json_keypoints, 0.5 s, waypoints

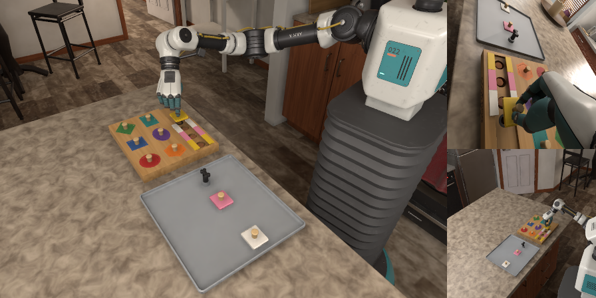R 445 -517 79, 0 2 -100, 69 73 1, 3, tips 15 33 124, 16 56 126, 7 45 63, -10 43 56, -22 41 51. Base. Camera 961 235 662, -53 -55 -64, -71 70 -1
{"arm": {"points": [444.6, -518.7, 199.1, 437.0, -524.9, 79.0, 452.8, -508.2, 79.3], "thumb": [15.3, 32.6, 124.3], "index": [16.3, 56.4, 125.7], "middle": [6.8, 44.9, 62.6], "ring": [-10.0, 43.2, 55.9], "little": [-21.6, 41.4, 51.0]}, "base": [0.0, 0.0, 0.000]}

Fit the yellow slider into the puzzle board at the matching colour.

{"arm": {"points": [434.1, -551.3, 182.6, 427.3, -556.8, 62.5, 441.1, -542.3, 62.7], "thumb": [16.3, 44.9, 120.5], "index": [18.3, 43.4, 120.8], "middle": [6.8, 45.1, 63.2], "ring": [-10.2, 43.5, 55.6], "little": [-21.2, 40.8, 51.1]}}
